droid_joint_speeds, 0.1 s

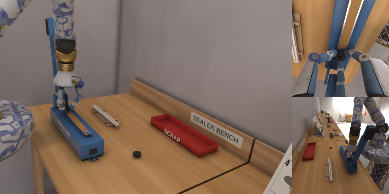R joints 30 36 59 132 -51 40 -98, 372 114 89, -1 0 -100, -96 27 1, 22, tips 0 -19 146, 16 10 147, -16 10 146. Torso joints 575. Base. Camera 57 -813 490, 57 75 -33, 81 -57 9

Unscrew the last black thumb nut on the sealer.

[0.27, 0.35, 0.41, -0.02, -0.39, 0.38, -1.72, 0.95, 0.000, 0.000, 0.000, 0.000, 0.000, 0.000, 0.000, 0.000, 0.000, -0.002, 0.000, 0.000, 0.00]
